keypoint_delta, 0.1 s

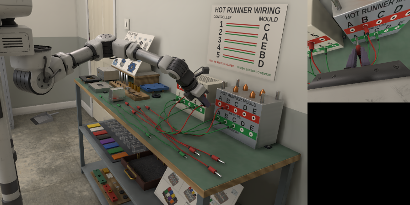R 234 363 1077, 61 72 33, 46 1 -89, 13. Base. Camera 505, 1 32 95, 100 -3 0

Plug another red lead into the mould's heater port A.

R518510514504498494493498519
